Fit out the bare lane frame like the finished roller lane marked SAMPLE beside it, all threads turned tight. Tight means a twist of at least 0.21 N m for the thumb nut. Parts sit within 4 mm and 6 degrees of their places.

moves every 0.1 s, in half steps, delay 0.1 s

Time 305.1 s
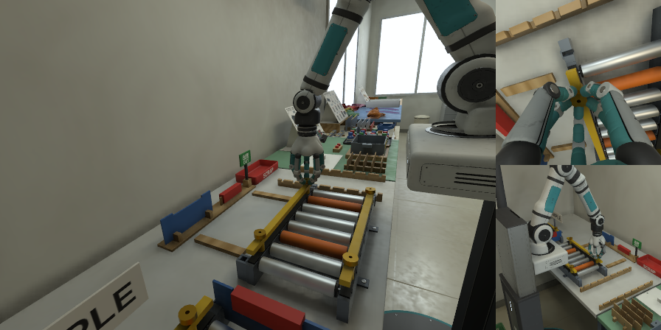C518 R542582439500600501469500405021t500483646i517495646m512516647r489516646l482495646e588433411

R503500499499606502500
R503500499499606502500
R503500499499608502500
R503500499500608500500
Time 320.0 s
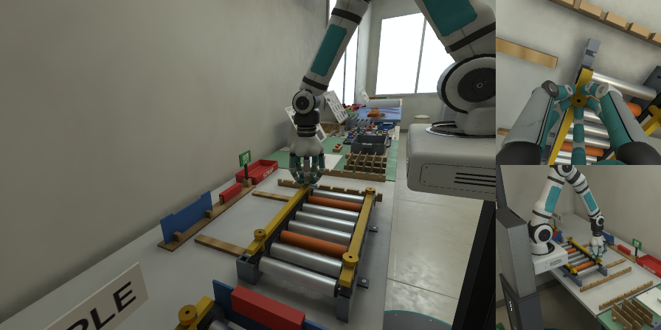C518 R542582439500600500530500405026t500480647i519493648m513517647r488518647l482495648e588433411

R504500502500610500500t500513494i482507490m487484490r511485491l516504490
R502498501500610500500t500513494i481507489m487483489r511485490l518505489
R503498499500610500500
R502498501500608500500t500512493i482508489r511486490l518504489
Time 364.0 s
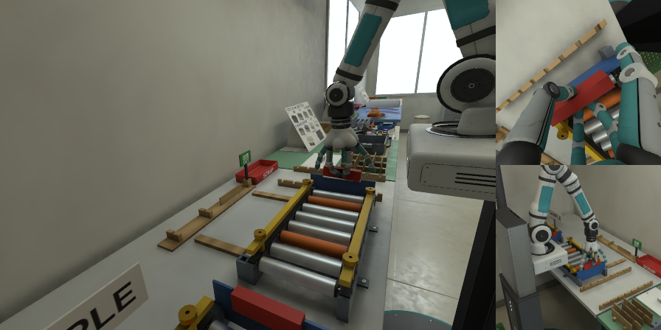C518 R571579441506600501448504415019t500482647i589471645m510514646r490514646l411471645e604427407

R504504502m498485493r500487495
R504502502500500500500
R502504501499500497500
R500508500497500497500
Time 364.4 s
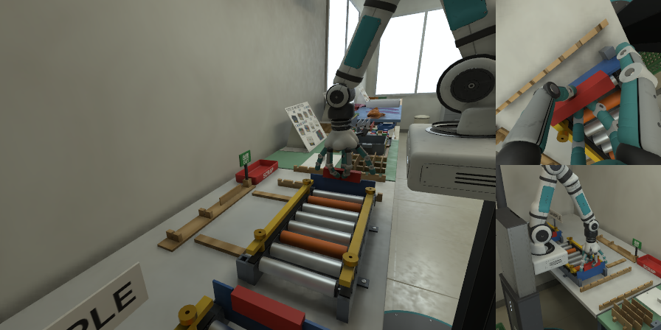C518 R572580441506600501448504415019t500482647i589471645m510514646r490514646l411471645e603428408

R500510500494500493500
R500510500495500491500
hold
hold
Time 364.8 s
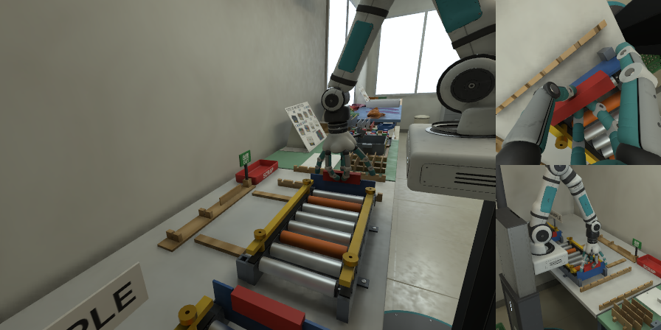C518 R571582441512599498448504415019t500482647i589471645m510514646r490514646l411471645e600429411

R502498501
hold
R502500501
R502510501
R502518501m499484493
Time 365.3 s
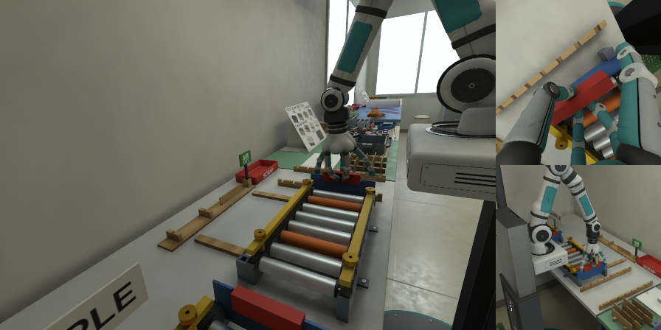C518 R571582441512599498448504415019t500482647i589471645m510514646r490514646l411471645e599430411

R502520501
R502516501
R502510501
hold
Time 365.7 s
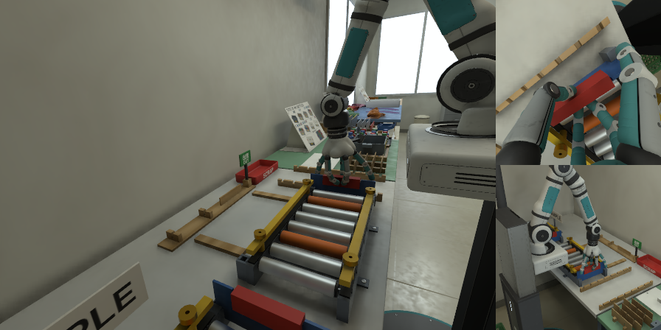C518 R571586441512599498448504415019t500482647i589471645m511514647r490514646l411471645e596431414

hold
Rt500510495m499493497r500494498
Rt500501500m500499500r501500500
Rt500499500m501500500r500501500
Rm501500500r499500500
Rt500500499m501501499r498500499
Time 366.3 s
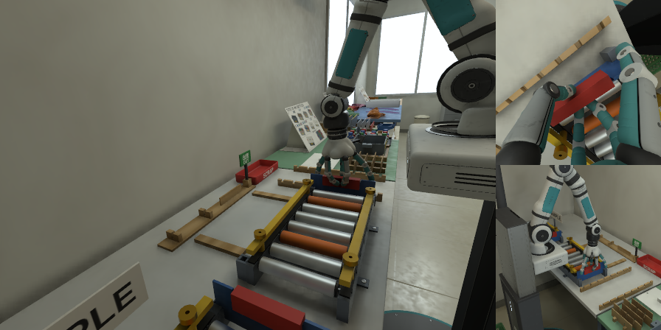C518 R571586441511599498448504415022t500480648i589471645m511515647r490515646l411471645e595432414

Rt500499500m501501500r498501500
Rt500497500m503503500r497503500
Rt500497499r497503500
Ri503499499r498501500l497499499
Rt500500499i513496493m500501500l488496494
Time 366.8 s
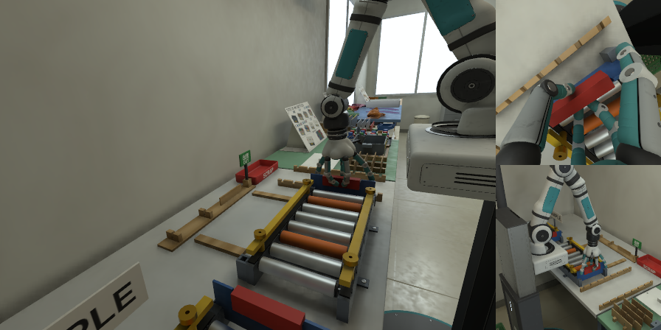C518 R571587441512599498448504415028t500477647i589471645m513517647r488518646l411471645e595432415

R502484501i517494489l487496492
R499458502500502500500i516495489l487496491
R485438511500510500500i511496492l488496491
R459428524502524501500i507498494
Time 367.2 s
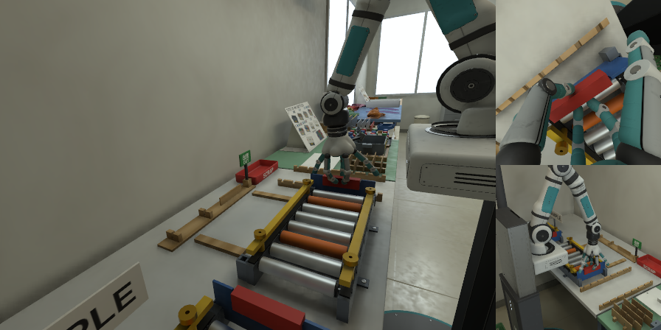C518 R571583442512599498447505415029t500477647i605466636m513518647r486518646l398467638e598430412

R435438540504536502500i504499496l494498495
R418460550506546502500i503499497l497499497
R410476555506552502500
R404482557505552504500
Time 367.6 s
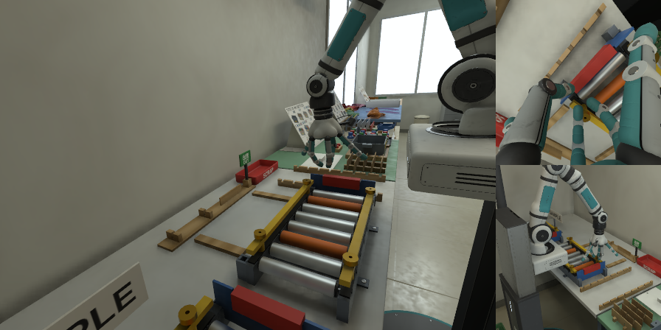C518 R559571449510599498428506430029t500477646i609465633m513518647r486518646l389463630e601429409

R406482558505552504500
R407482556505552504500i504499497
R408480554505552504500
R408480554505552504500i502499498
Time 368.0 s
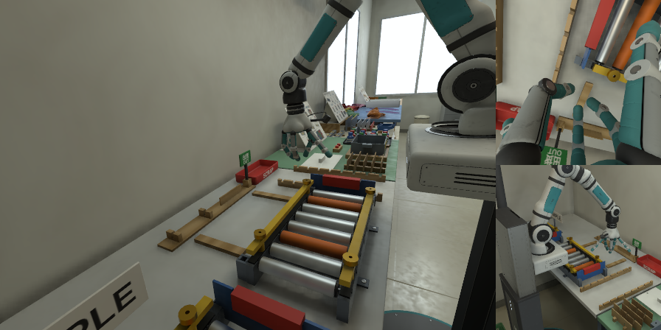C518 R538567461508600499407506463029t500477646i611464631m513519647r486518646l387463629e591434416

R409480557504552506500
R409480557504552506500
R409480557504554506500
R408480554504554506500
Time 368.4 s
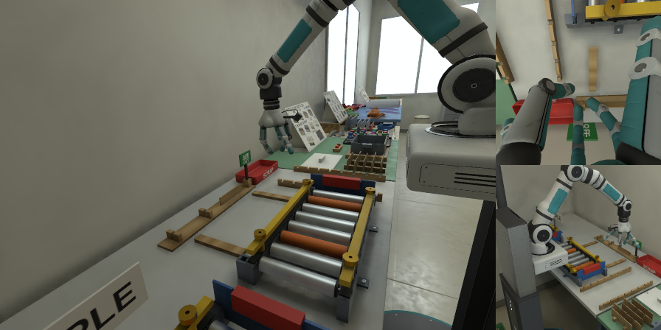C518 R518563473504600499400504501029t500477646i613463628m513519647r486518646l387463629e581441423

R410482555502552505500
R410482553502550505500
R427490545503542503500
R453502530501528503500
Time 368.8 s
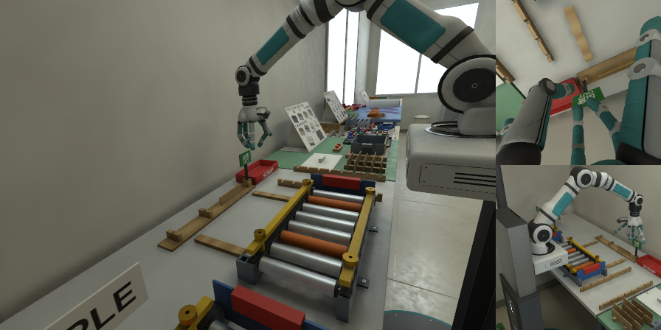C518 R497559485501600500408501539029t500477646i613463629m513519647r486518646l387463629e570452430

R477508514501514503500
R493504506
hold
hold
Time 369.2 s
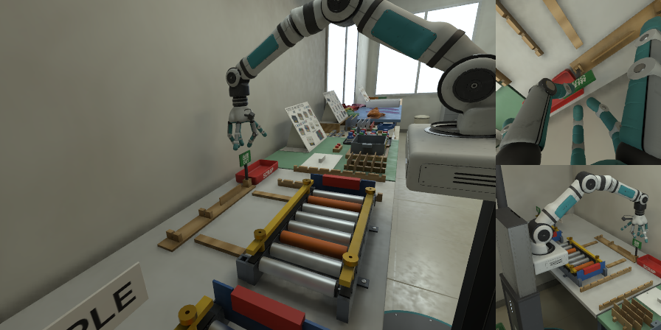C518 R490560489501600500414500552029t500477646i613463629m513519647r486518646l387463629e566458432

hold
R503518499
R503536499
R503548499
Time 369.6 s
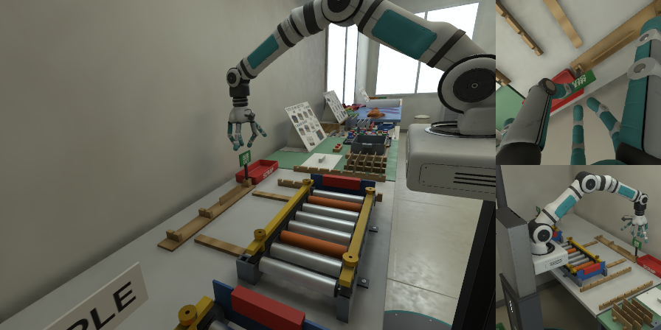C518 R490561489500600500414500551029t500477646i613463629m513519647r486518646l387463629e566459433

R502546501
R503542499499500502500
R503534499
R503518499
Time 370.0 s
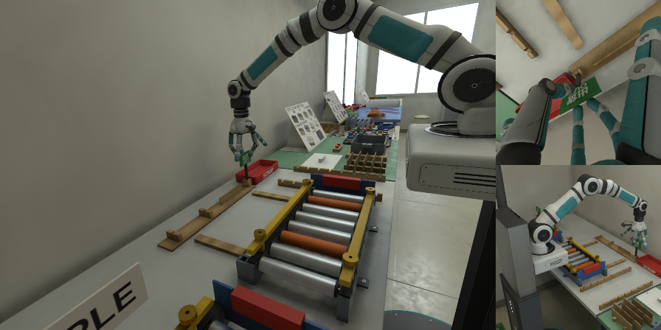C518 R490572489500600500414500551029t500477646i613463629m513519647r486518646l387463629e563463434

hold
R502498501
hold
R502498501t500502500m499498500r501500501
Rt500505500m497495500r503497501
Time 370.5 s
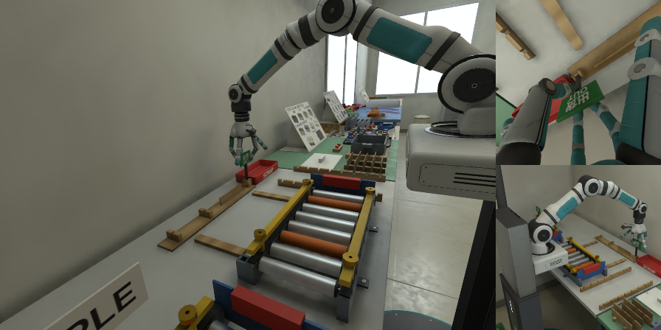C518 R490574489500600500414500551029t500477646i613463629m513518647r486518646l387463629e563464435

hold
Rt500505500m497495500r503495500
Rt500505500m496495499r504495499
Rt500505500m496495499r504495499
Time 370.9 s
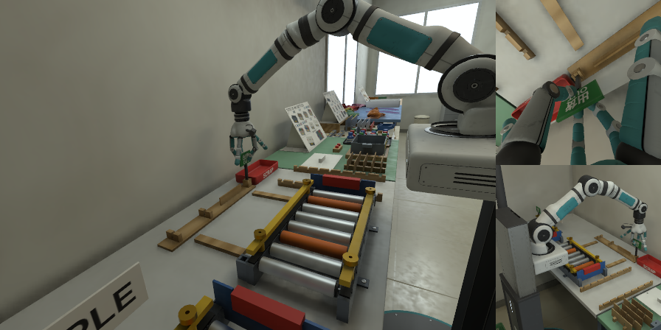C518 R490574489500600500414500551018t500483647i613463629m510513647r490514647l387463629e563464435

Rt500505500m496495500r504495500
Rt500505500m497496500r503496500
Rt500505500m497496500r503496500
Rm497496501r504495500
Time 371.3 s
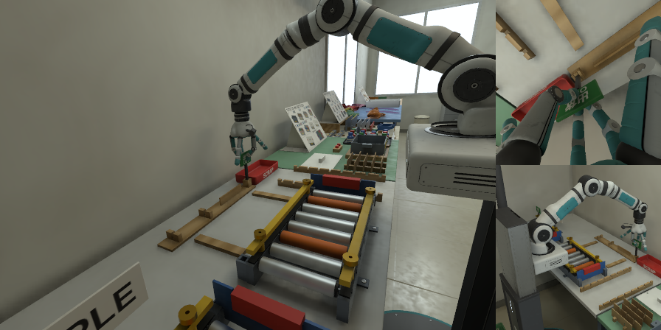C518 R490574489500600500414500551007t500489647i613463629m507509647r493510647l387463629e563464435

Rt500501499m498498499r504495501
Rt500507495i499501501m495494494r505494495l502501502
Rt500513492i496502504m492490491r508490491l506502505
Rt500517489i493502506m489487489r510488487
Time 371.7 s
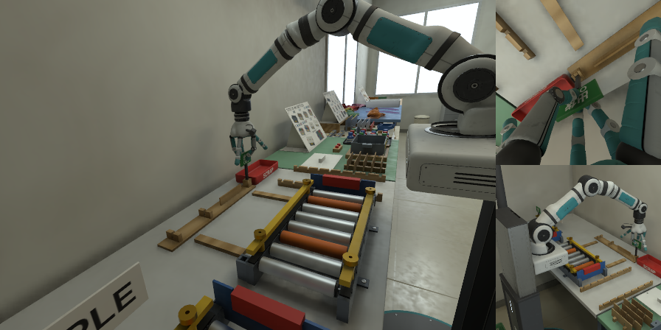C518 R490574489500600500414500551004t500490647i612464630m507507647r494508649l388463630e563464435

R503492499r509488489l506502505
R503470499i494502505m490487490l506502505
R502444494t500515491i494502505l506502505
R503424473i494502505r509488491l506502504
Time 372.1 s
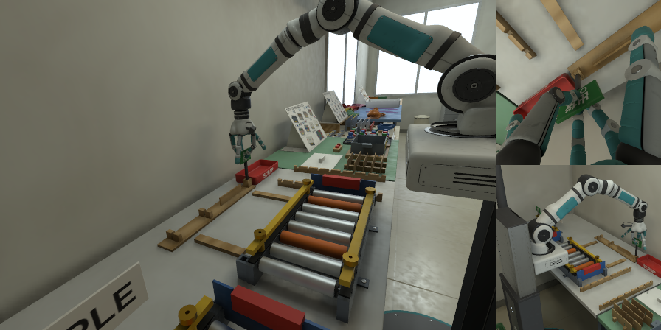C518 R490570489500600500414500551003t500491646i605466636m506508647r494508647l396466636e564463434

R502422444498500499500i494502504l506502504
R500448413496500498500i497501502l506502504
R499480395494500498500l507502504
R498496386493500497500i497501502l506502504
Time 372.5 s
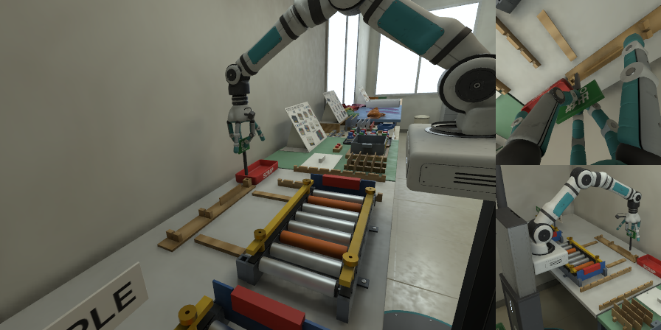C518 R490558475500600499414501551003t500491646i599468640m506508647r494508647l403468641e568453427

R500500387492500499500
R501500385494500500500l503501501
R500498387494500500500l501500500
R500498387494500500500
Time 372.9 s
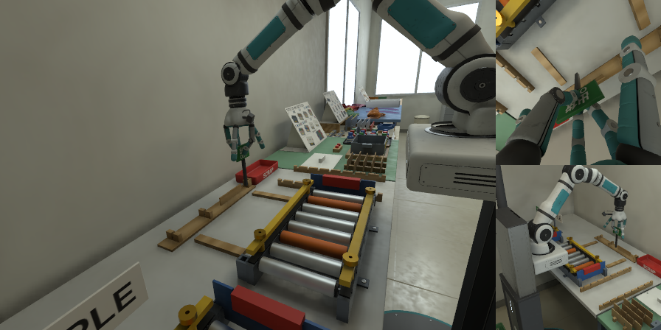C518 R489558450501600495414504551003t500491646i597469642m506508647r494508647l409470644e569446417

R500500387494500500500m490486490r509489492l502501501
R500500387494498498500
R500500387493498497500
R500500387492500499500
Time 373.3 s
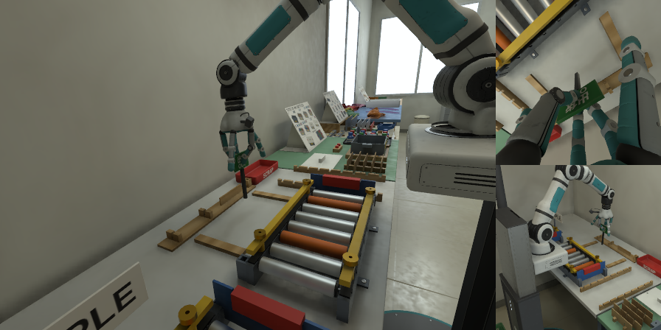C518 R489558426502600491414506551003t500491646i596469642m506508647r494508647l410471645e570443407

R500498387494500500500
R500498387494500500500
R500500387494500500500m489486489
R500500387494500500500
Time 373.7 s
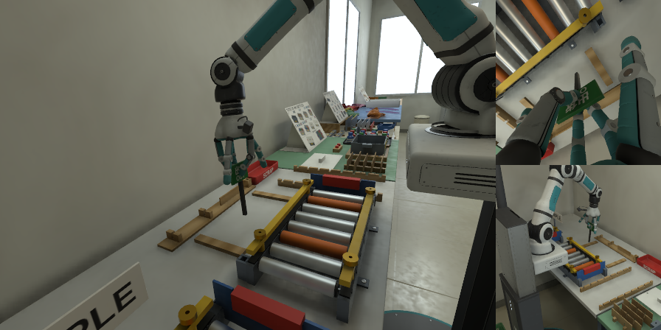C518 R488559401503599487414509550003t500491646i596469642m506508647r494508647l411471645e571441399

R500498387492500499500
R499498389
R500500396494500500500
R501508425
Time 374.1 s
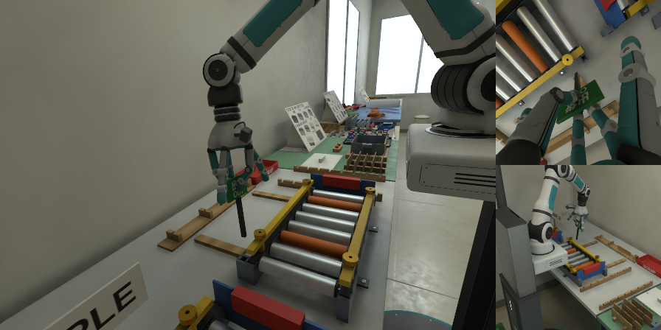C518 R487559377504599483414512550003t500491646i596469642m506508647r494508647l411471645e570441391

R501516457496500500500
R501512481t499515490m489485488r509490492
hold
hold
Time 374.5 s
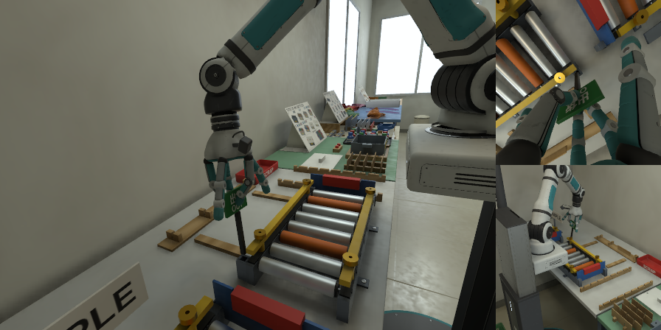C518 R487562368504598481414513550003t500491646i596469642m506508647r494508647l411471645e569442387

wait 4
R504496502
hold
Rt499515490r508490493
hold
R504500502
R504508500499502502500
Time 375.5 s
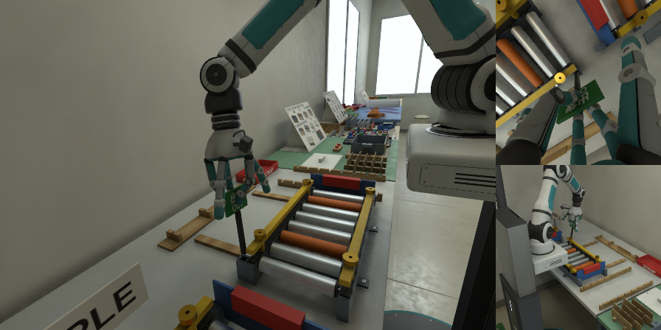C518 R487562368504598481414513550003t500491646i596469642m505508647r494508647l411471645e569442387

R504514500498502504500
R504512502498502504500t499515490m489484487r509491493
R503506503
R503504503
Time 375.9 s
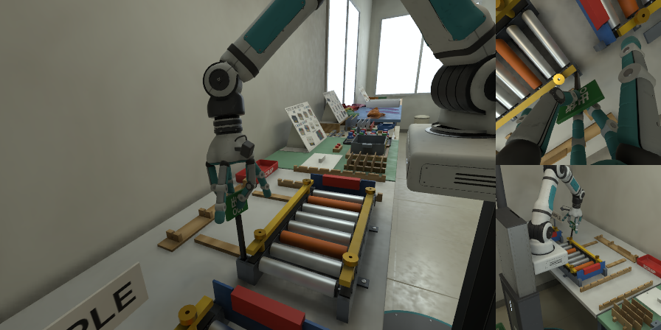C518 R487564368502598480415512551003t500492646i596469642m505508647r494508647l411471645e568442387

R502502501502500501500
R503500497506500502500t499515490m488484487r508491493
R506500492508500501500t499515490
R508502486510502502500t499515490
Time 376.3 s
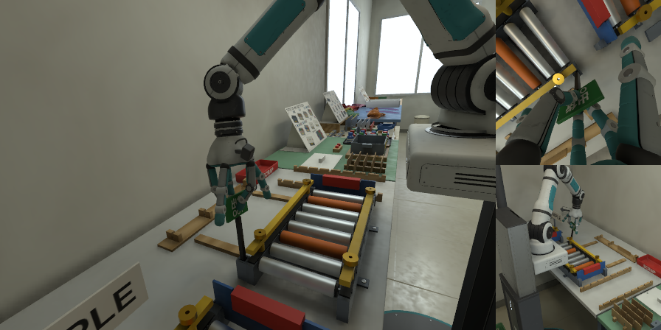C518 R487565368501598482415511551003t500492646i596469642m505508647r494508647l411471645e568442386

R508502482514502504500t499515491
R507502483516500504500t499515491r508491494
R506500485514500504500t499515491
R504500491t499515490
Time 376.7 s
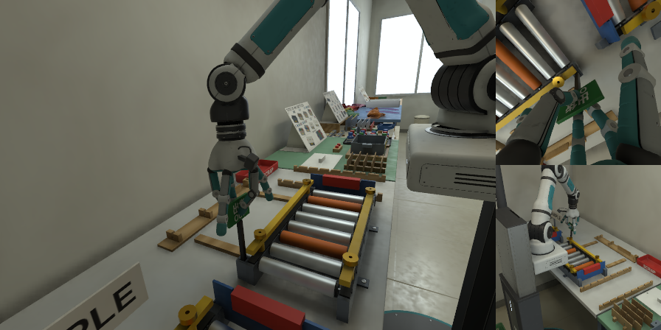C518 R488566365499600491415504552003t500491646i596469642m505508647r494508647l411471645e569442383

Rt498515490
Rt498515490
Rt498515490
R504498500t498515490
R503510497504500502500t498515490r508492493
